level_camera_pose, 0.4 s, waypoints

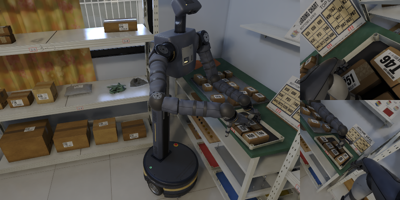R 419 694 814, 11 99 8, 82 -14 55, 96, tips 15 -12 123, 21 106 124, 4 106 125, -13 107 122, -28 104 102. L 682 895 1109, -4 100 -1, -97 -4 -25, 79, tips 16 1 124, 21 -93 126, 4 -93 125, -13 -94 122, -27 -94 107. Base. Camera 940, -2 52 85, 100 4 0
R605674454511599508582486555096t500500500i500500500m500500500r500500500l500500500 L671724527496600499403496475079t500500500i500500500m500500500r500500500l500500500 B500500500

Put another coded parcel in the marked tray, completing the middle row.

L671721528478597494406477475079l500499500
